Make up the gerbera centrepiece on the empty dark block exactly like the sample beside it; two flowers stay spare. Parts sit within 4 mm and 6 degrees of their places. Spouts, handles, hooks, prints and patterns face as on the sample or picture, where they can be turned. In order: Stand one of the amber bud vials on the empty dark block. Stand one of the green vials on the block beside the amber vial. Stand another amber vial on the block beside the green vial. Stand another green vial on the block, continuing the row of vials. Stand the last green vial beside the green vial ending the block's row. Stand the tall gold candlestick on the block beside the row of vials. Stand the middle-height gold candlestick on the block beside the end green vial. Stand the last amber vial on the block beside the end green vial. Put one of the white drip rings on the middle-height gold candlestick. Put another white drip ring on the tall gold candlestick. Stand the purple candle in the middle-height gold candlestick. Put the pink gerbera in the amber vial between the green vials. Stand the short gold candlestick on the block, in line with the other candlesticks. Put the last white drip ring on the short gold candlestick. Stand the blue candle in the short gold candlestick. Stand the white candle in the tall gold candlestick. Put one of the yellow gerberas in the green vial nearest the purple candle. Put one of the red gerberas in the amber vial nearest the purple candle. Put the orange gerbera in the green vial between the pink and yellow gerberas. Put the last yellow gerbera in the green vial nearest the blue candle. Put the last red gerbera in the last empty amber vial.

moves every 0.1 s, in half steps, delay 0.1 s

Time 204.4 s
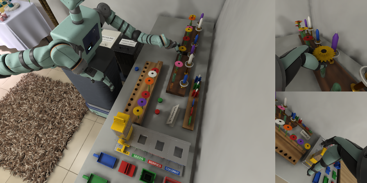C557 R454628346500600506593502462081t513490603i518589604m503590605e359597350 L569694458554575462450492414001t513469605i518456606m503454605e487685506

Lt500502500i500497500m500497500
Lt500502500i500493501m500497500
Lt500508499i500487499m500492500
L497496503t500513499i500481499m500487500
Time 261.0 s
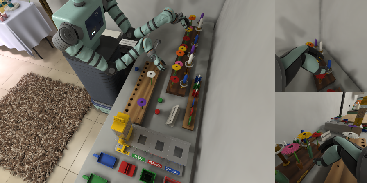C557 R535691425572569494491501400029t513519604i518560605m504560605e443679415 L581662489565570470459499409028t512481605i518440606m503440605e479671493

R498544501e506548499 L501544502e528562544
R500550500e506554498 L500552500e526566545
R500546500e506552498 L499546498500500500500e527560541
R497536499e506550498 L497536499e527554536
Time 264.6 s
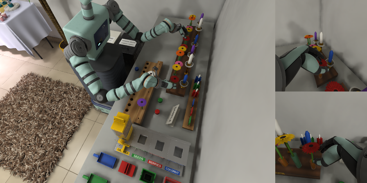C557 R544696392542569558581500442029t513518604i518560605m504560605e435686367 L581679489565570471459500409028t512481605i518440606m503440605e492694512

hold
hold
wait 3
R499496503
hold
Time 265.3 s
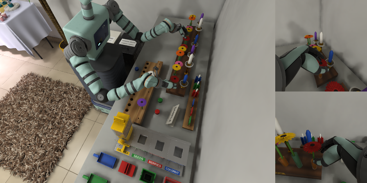C557 R544696392542569559581500442029t513518604i518560605m504560605e436686367 L581679489565570471459500409028t512481605i518440606m503440605e492694512

hold
R501502508t500501500m500499500
R505508515t500505500i500496500m500495500
R505510517
R507512517t500505500i500496500m500495500
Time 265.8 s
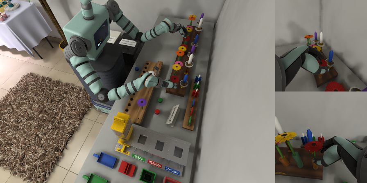C557 R545698395542569559582500442023t513522604i518557605m504557605e437687369 L581679489565570471459500409028t512481605i518440606m503440605e492694512

R506512515t500504500i500496500m500495500
R506510513t500504500i500496500m500495500
R503504507t500504500i500496500m500495500
Rt500504500i500495500m500495500
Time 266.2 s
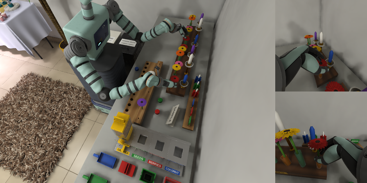C557 R547701397542569559581500442013t513527604i518553605m504551605e438688371 L581679489565570471459500409028t512481605i518440606m503440605e492694512

Rt500504500i500495500m500495500
Rt500504500i500495500m500495500
R498498501500498500500t500504500i500495500m500495500
Rt500504500i500495500m500495500
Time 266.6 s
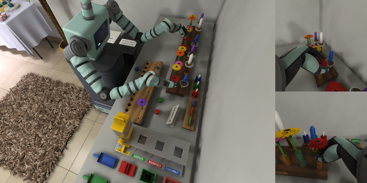C557 R547701397542569559582500442004t513530604i518548605m504546605e438688371 L581679489565570471459500409028t512481605i518440606m503440605e492694512

Rt499500500i500494500
R496496502t500504499i500498499m500499499
R494494502t500506498i499498498
R493494503t500508498i499497498m500498499
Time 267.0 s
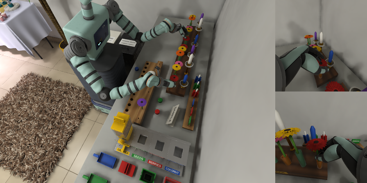C557 R547701397541569559582500443001t513530605i518545606m504543605e438688371 L581679489565570471459500409028t512481605i518440606m503440605e492694512

R493494503t500508498i500496498
hold
Rt501507498m500497499
hold
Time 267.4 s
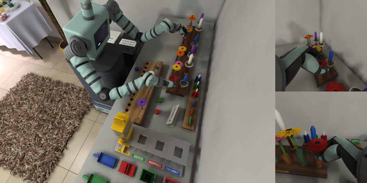C557 R546701398541570559582500443000t513532605i518545606m503544606e437688371 L581679489565570471459500409028t512481605i518440606m503440605e492694512

R499494503
R499482503500502500500
R500468500
R500462500
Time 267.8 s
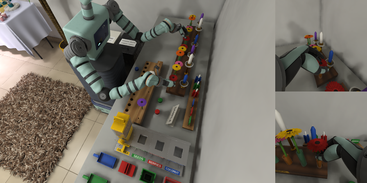C557 R546698398542570559582500442000t513532605i518545606m503543606e438687370 L581679489565570471459500409028t512481605i518440606m503440605e492694512

R498458501
R496454502
R499450503e514474487
R499434503498498501500
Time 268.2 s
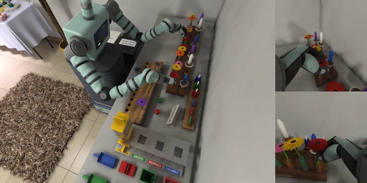C557 R546690397542570559581500442000t513532605i518545606m503543606e440683368 L581679489565570471459500409028t512481605i518440606m503440605e492694512

R499418503496496502500
R499420503494492502500
R499432503493492505500
R499462503495492504500
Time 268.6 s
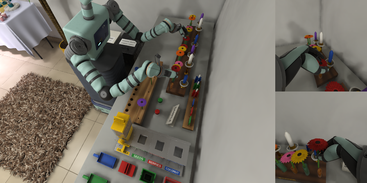C557 R546674398538572558584500445000t513532605i518545606m503543606e445673365 L581679489565570471459500409028t512481605i518440606m503440605e492694512

R501494502494492502500
R501528502496494502500
R499550503
R498548501
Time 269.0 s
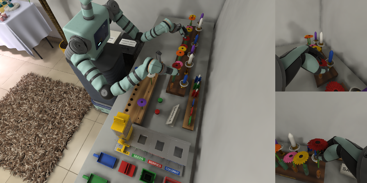C557 R547676398534575557586500449000t513532605i518545606m503543606e445674365 L581679489565570471459500409028t512481605i518440606m503440605e492694512

R498534501
R496516502
hold
hold
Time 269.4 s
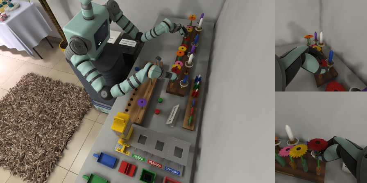C557 R547683398534575557586500449000t513532605i518545606m503543606e444677366 L581679489565570471459500409028t512481605i518440606m503440605e492694512

hold
R500502500498500496500
R500508500499500494500
R498518501499500494500
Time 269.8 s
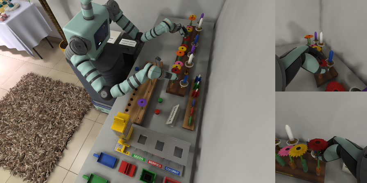C557 R547684398536574557586497449000t513532605i518545606m503543606e443678366 L581679489565570471459500409028t512481605i518440606m503440605e492694512

R498528501501500497500
R498538501
R496546502
R498548501
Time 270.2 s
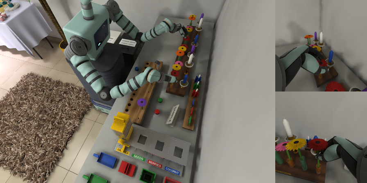C557 R547694398536573558586497449000t513532605i518545606m503543606e441682368 L581679489565570471459500409028t512481605i518440606m503440605e492694512

R498546501
R498534501
R496524502
R496510502
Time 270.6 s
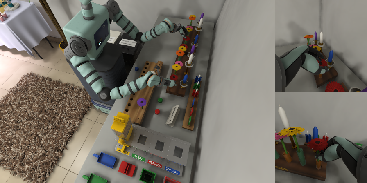C557 R547701398536573558586497449000t513532605i518545606m503543606e439686370 L581679489565570471459500409028t512481605i518440606m503440605e492694512

R498500501
hold
hold
Rt500499500i500501500m500502500
Rt501499500
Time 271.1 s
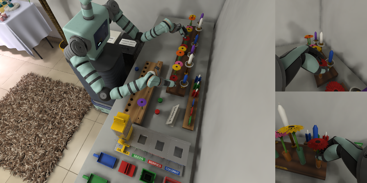C557 R547701398536573558586497449000t514532605i518545606m503543606e439686370 L581679489565570471459500409028t512481605i518440606m503440605e492694512

Ri500501500
Rt501499500i500501500m500502500
hold
Ri500501500
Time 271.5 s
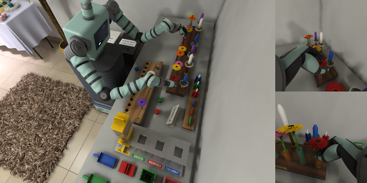C557 R547702398536573557586497449003t515531605i518547606m503545606e439686370 L581679489565570471459500409028t512481605i518440606m503440605e492694512

Rt499499500i500501500m500502500
Ri500501500
Rt499499500i500501500
Rt499498500i500501500m500502500
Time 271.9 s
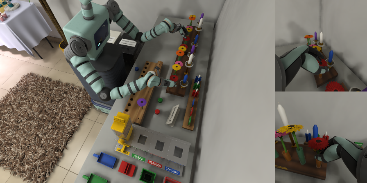C557 R547702398536573557586497449006t514530605i518548606m503548606e439686370 L581679489565570471459500409028t512481605i518440606m503440605e492694512

Ri500501500
Rt499498500i499501500
Rt499498500i499501500m501502500
Rt499498500i499501500
Rt499500500i500502500m500502500
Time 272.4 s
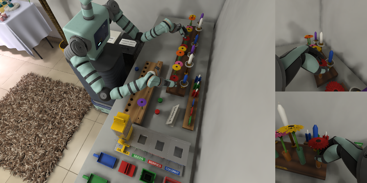C557 R547702398536573557586497449011t513527605i517549606m504550605e439686370 L581679489565570471459500409028t512481605i518440606m503440605e492694512

R498496501502502499500t500495500i500507500m500507500
R496494502504502498500t500492500i500510500m500510500
R496494502506502499500m500508500
R497496499506504499500
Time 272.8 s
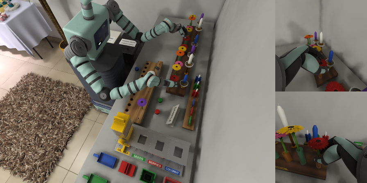C557 R547701398538571559585498448027t513520605i517559606m504559605e438686370 L581679489565570471459500409028t512481605i518440606m503440605e492694512

R495494498504504500500
R492490497504502500500
R492488492
R492484491
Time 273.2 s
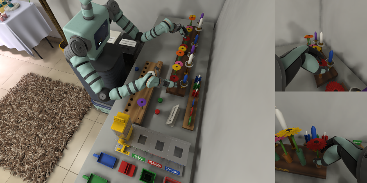C557 R546700396539570561584500447029t513519605i517560606m504560606e437686369 L581679489565570471459500409028t512481605i518440606m503440605e492694512

R489482490
R489482490
R490484491
R492486492
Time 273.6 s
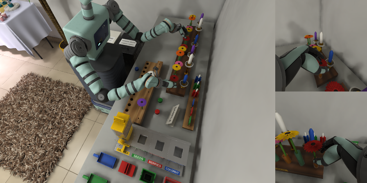C557 R544697394539570560584500446029t513519605i517560606m504560606e436685367 L581679489565570471459500409028t512481605i518440606m503440605e492694512

R494490496
hold
R498496501
hold
R498494501
R493488494
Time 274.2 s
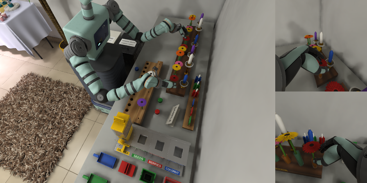C557 R543696393538570561584500447029t513519605i517560606m504560606e435685366 L581679489565570471459500409028t512481605i518440606m503440605e492694512

R487478486
R484466479
R484454472
R489436470
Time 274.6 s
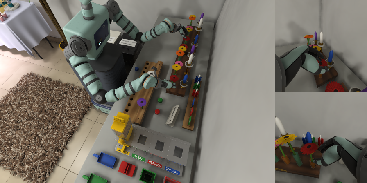C557 R541689388539570560584500446029t513519605i517560606m504560606e433681362 L581679489565570471459500409028t512481605i518440606m503440605e492694512

R495422469
R498422470
R500430474
R500442480
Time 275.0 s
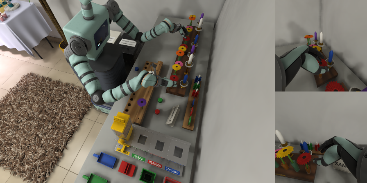C557 R540674382538570561585500447029t513519605i517560606m504560606e435672357 L581679489565570471459500409028t512481605i518440606m503440605e492694512

R499456487
R498474494
hold
hold
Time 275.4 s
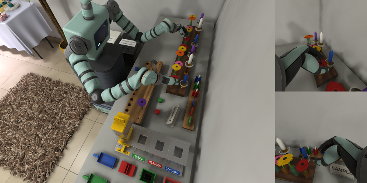C557 R540668380538570561585500447029t513519605i517560606m504560606e436669356 L581679489565570471459500409028t512481605i518440606m503440605e492694512

R499498503
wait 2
Rt500496500i500504500m500503500 L480490509t500504500i500496500m500496500
Rt500491500i500509500m500509500 L457480517t500510500i500490500m500490500
Rt500486500i500514500m500514500 L438470523t500515500i500486500m500485500
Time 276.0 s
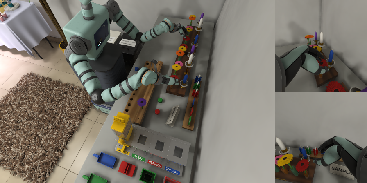C557 R541668380538570561585500447036t512515605i517564606m504563606e436669356 L576677491565570471459500409036t512485605i518436606m503436605e490696511

Rt500485500i500514500m500515500 L423464529t500515500i500486500m501486500e469522489
Ri500510499 L416460532e468520488
L414460533m500496500
L412460534
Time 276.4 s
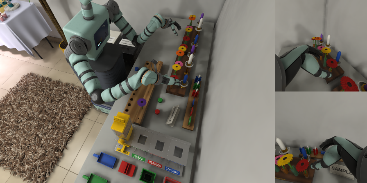C557 R540668380538570561585500447064t512501605i518578605m504578606e436669356 L559669497565570470459500409064t512499605i518422606m504423605e482700507

L414460533e479506483
L420464531e493502494
L428468529e496500491
L442474523e498498486
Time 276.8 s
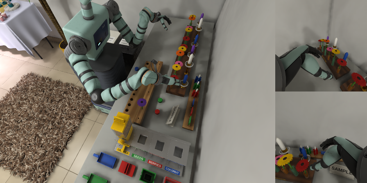C557 R540668380538570561585500447065t512500605i518578605m504578606e436669356 L542662503565570470459500409065t512500605i518422606m503422605e479701504

L459478516500500500500e501494487
L477486508
L491494504
hold
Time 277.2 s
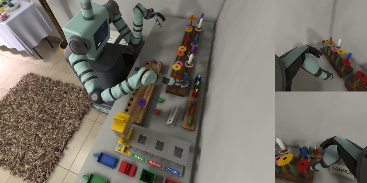C557 R540668380538570561585500447065t512500605i518578605m504578606e436669356 L536659505565569470459500409065t512500605i518422606m503422605e478701502

hold
hold
hold
hold
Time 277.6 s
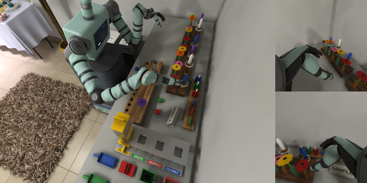C557 R540668380538570561585500447065t512500605i518578605m504578606e436669356 L536660505565570470459500409065t512500605i518422606m503422605e478700502

hold
hold
hold
hold
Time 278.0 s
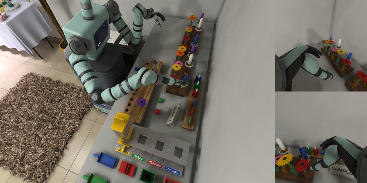C557 R540668380538570561585500447065t512500605i518578605m504578606e436669356 L536660505565570470459500409065t512500605i518422606m503422605e478700502

done
